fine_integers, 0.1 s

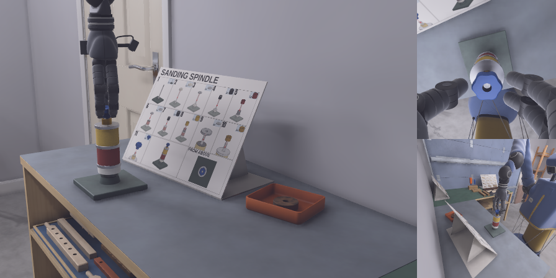R 613 150 208, 0 1 -100, 6 -100 -1, 50, tips 0 -37 177, 15 35 179, -15 35 178. Base. Camera 592 -1005 425, 22 94 -26, 97 -23 1
61288,15036,20848,-31334,-991,55,4964,0,-3671,17668,1517,3549,17869,-1517,3536,17849,0,0,0

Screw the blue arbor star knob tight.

61389,15099,20847,-30248,-7998,-6,5012,0,-3655,17656,1517,3556,17863,-1517,3526,17847,-1,1,3
